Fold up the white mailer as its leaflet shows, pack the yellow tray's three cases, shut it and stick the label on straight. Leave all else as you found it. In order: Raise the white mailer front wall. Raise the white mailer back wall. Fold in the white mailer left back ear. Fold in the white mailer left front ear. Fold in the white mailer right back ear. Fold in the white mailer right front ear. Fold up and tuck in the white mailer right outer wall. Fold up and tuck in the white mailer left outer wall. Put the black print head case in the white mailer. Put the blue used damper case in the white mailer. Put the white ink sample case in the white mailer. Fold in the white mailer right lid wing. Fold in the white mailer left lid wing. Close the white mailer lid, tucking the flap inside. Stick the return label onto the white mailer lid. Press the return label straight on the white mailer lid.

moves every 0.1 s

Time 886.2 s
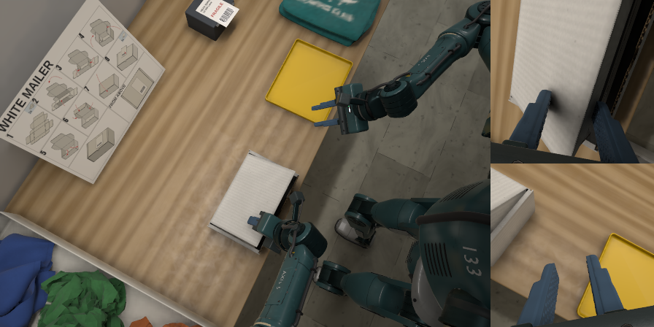C575 R543711336435575514483468593030e635676378 L506728268456587522578549461044e505642196

R500501501500500500500
hold
hold
R488504523506497499500 L503502497497500495520
R477508547513494499500 L505503496495500490500
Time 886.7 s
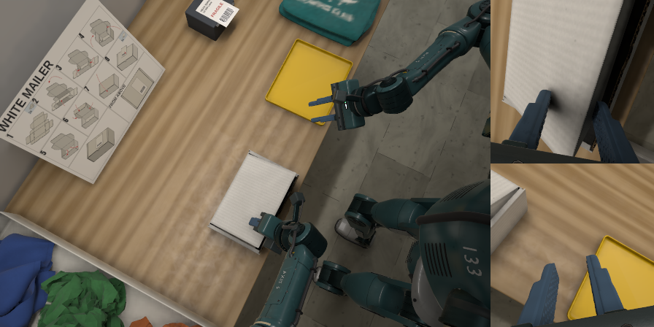C575 R540712342436575516480463591030e635675378 L508729267460589520580545460049e505643197

R471509559516493499500 L506503496494500488500
R471509559517492499500 L506504496493500486500
R471508557517492499500 L506510496491500482500
R471509558517492499500e490497501 L506516496489499479500
R471509557517492500500e488498501 L504518498492499484500
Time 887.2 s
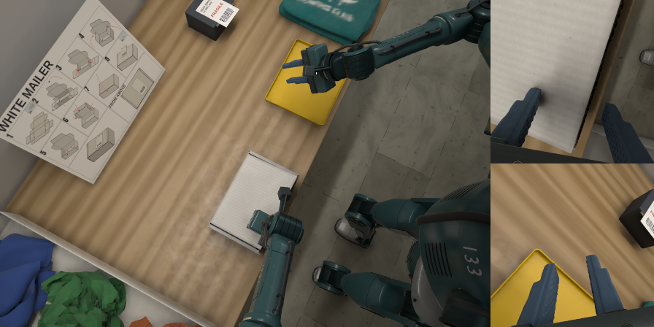C575 R525717373434569529467439572030e633673379 L511734265488599505589513456064e505642198

R471509558517492500500e485500500 L502516499496500491500
R471509558517492499500 L501511500
R471508558517493499500 L500505500499500499500
R471508557517493500500
R470509557517492500500
